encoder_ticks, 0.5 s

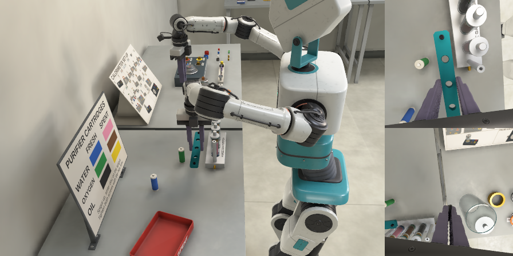R joints 110 30 -96 62 -77 101 -140, 570 -239 254, 0 0 -100, -12 -99 0, 4. L joints 115 20 -118 98 -68 70 -14, 445 74 118, 0 0 -100, -99 -13 0, 32. Torso joints 381. Base. Camera 136 1225 995, 22 -80 -55, -97 -23 -6
3301,2391,951,2756,1177,3203,450,4,3359,2278,708,3167,1277,2840,1888,32,381,0,0,2048

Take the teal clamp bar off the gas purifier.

3302,2391,951,2756,1178,3204,450,0,3256,2293,630,3152,1173,2739,1879,0,380,0,0,2048
